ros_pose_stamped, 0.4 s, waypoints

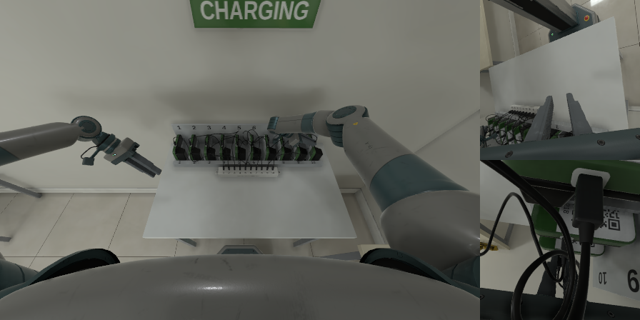R 693 -395 130, 0 -87 -49, 100 -1 0, 11. L 457 354 219, -15 -55 -82, 0 83 -55, 28. Base. Head 0 56. Camera 127 3 806, 56 0 -83, 0 -100 0
right_pose: {position: {x: 0.6929, y: -0.3954, z: 0.1295}, orientation: {x: 0.613, y: 0.609, z: -0.357, w: 0.356}}
right_gripper: {position: 0.0108}
left_pose: {position: {x: 0.4567, y: 0.3535, z: 0.2194}, orientation: {x: -0.021, y: -0.954, z: 0.288, w: 0.073}}
left_gripper: {position: 0.0279}
base: {forward: 0.0000, left: 0.0000, turn_left: 0.000}
head: {pan: -0.002, tilt: 0.977}

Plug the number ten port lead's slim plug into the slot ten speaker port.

right_pose: {position: {x: 0.6927, y: -0.3943, z: 0.1172}, orientation: {x: 0.614, y: 0.610, z: -0.354, w: 0.355}}
right_gripper: {position: 0.0000}
left_pose: {position: {x: 0.4569, y: 0.3534, z: 0.2193}, orientation: {x: -0.021, y: -0.955, z: 0.288, w: 0.073}}
